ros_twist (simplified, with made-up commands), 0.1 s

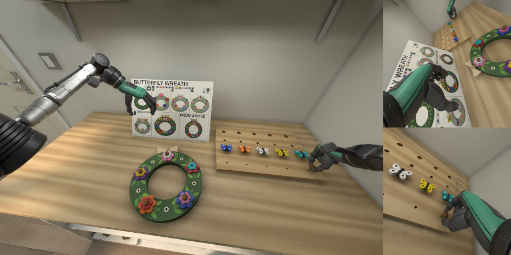R 459 -447 53, 0 1 -100, 97 -24 0, 5, tips 15 33 124, 16 61 126, 7 44 66, -9 40 58, -21 40 53. L 620 251 178, 0 0 -100, -14 99 0, 78, tips 15 0 124, 21 -93 125, 4 -93 125, -12 -93 122, -27 -91 108. Base. Head 3 32. Camera 147 4 482, 78 4 -63, 5 -100 -1

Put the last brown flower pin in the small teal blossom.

right_twist: {linear: {x: -0.005, y: 0.009, z: 0.079}, angular: {x: 0.00, y: 0.00, z: 0.00}}
right_gripper: {position: 0.000}
right_thumb: {thumb_x: 0.000, thumb_y: 0.000, thumb_z: 0.000}
right_index: {index_x: 0.000, index_y: 0.000, index_z: 0.000}
right_middle: {middle_x: 0.000, middle_y: 0.006, middle_z: -0.016}
right_ring: {ring_x: 0.000, ring_y: 0.000, ring_z: 0.000}
right_little: {little_x: 0.000, little_y: 0.000, little_z: 0.000}
left_twist: {linear: {x: 0.000, y: 0.000, z: 0.000}, angular: {x: 0.00, y: 0.00, z: 0.00}}
left_gripper: {position: 0.078}
left_thumb: {thumb_x: 0.000, thumb_y: 0.000, thumb_z: 0.000}
left_index: {index_x: 0.000, index_y: 0.000, index_z: 0.000}
left_middle: {middle_x: 0.000, middle_y: 0.000, middle_z: 0.000}
left_ring: {ring_x: 0.000, ring_y: 0.000, ring_z: 0.000}
left_little: {little_x: 0.000, little_y: 0.000, little_z: 0.000}
cmd_vel: {linear: {x: 0.000, y: 0.000}, angular: {z: 0.00}}
head: {pan: 0.00, tilt: 0.00}
